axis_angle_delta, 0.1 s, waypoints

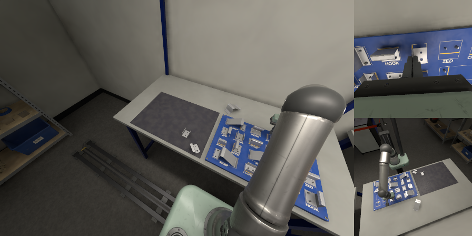R 609 -134 64, 0 1 -100, -1 -100 -1, 1. Base. Camera 0 186 660, 56 30 -77, 47 -88 0

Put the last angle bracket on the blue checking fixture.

position: 0.1 0.1 -0.7; rotation: -0.29 -0.44 0.85 0.1; gripper: 0.0
base: 0.0 0.0 0.0
